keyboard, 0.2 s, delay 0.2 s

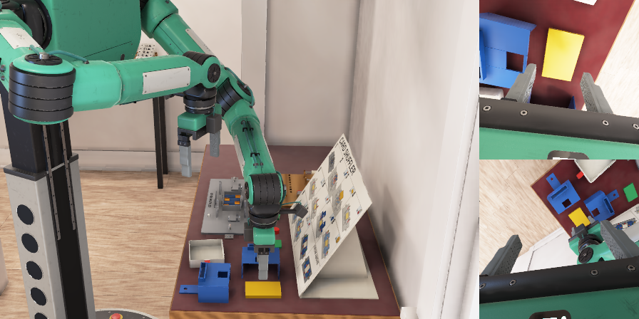R -84 551 1220, 0 100 0, 46 0 89, 110. L 58 829 1221, 0 100 1, 3 1 -100, 62. Base. Camera 902, 0 41 91, 100 0 0

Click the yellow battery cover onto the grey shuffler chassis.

L> f5
